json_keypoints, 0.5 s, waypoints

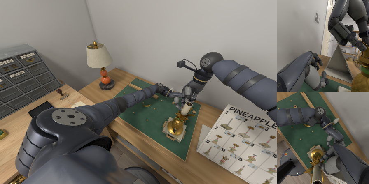R 489 62 218, -67 -21 -72, 64 34 -69, 0, tips 15 37 124, 16 53 126, 6 43 72, -10 40 64, -22 39 58. L 579 39 109, -37 -78 -50, -64 60 -48, 11, tips 18 -28 106, 17 -66 108, 6 -43 74, -10 -40 66, -21 -39 59. Base. Camera 113 51 613, 55 44 -71, 63 -78 0
{"right": {"points": [568.7, 86.7, 303.8, 482.5, 58.7, 224.6, 495.3, 65.5, 210.8], "thumb": [14.6, 36.6, 124.2], "index": [16.4, 53.0, 125.8], "middle": [6.5, 43.3, 72.2], "ring": [-10.2, 40.3, 63.7], "little": [-21.6, 39.2, 57.9]}, "left": {"points": [623.1, 132.8, 168.7, 569.2, 48.0, 101.2, 589.3, 29.2, 116.0], "thumb": [17.6, -28.2, 106.1], "index": [17.5, -65.8, 107.9], "middle": [6.1, -43.2, 73.9], "ring": [-9.7, -40.0, 65.9], "little": [-21.3, -39.3, 59.1]}, "base": [0.0, 0.0, 0.000]}

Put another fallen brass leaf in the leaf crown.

{"right": {"points": [567.9, 87.2, 300.7, 482.6, 58.7, 220.6, 495.4, 65.8, 206.9], "thumb": [14.8, 38.1, 124.2], "index": [16.9, 51.1, 125.3], "middle": [6.5, 43.3, 72.0], "ring": [-10.3, 40.4, 63.4], "little": [-21.3, 39.2, 58.5]}, "left": {"points": [623.2, 133.5, 169.4, 568.3, 49.2, 102.0, 588.8, 29.8, 117.2], "thumb": [17.6, -27.9, 106.2], "index": [17.4, -65.7, 107.9], "middle": [5.8, -43.3, 73.4], "ring": [-9.8, -40.0, 66.0], "little": [-21.0, -39.3, 59.1]}, "base": [-0.1, 0.0, -0.001]}
